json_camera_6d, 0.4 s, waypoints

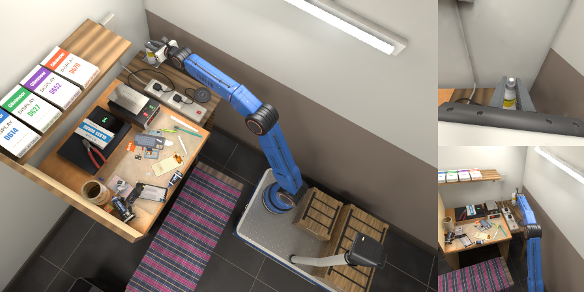R -376 -549 1470, -73 -43 52, 64 -69 33, 23. Camera 1383, 12 -34 -93
{"arm": {"position": [-0.376, -0.549, 1.470], "rotation": [-0.217, -0.582, -0.783, 0.643, -0.689, 0.334], "gripper": 0.023}}

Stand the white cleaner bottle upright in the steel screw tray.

{"arm": {"position": [-0.377, -0.548, 1.476], "rotation": [-0.217, -0.582, -0.784, 0.643, -0.689, 0.334], "gripper": 0.017}}
